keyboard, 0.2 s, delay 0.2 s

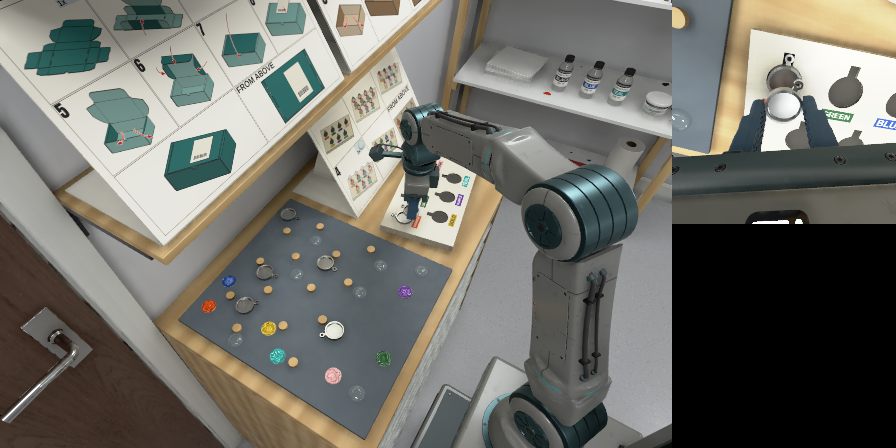R 147 702 648, 0 100 -1, 14 1 99, 36. Base. Camera 763, -3 76 65, 100 4 0

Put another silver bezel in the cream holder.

> d5 f2 w20 q6 x10
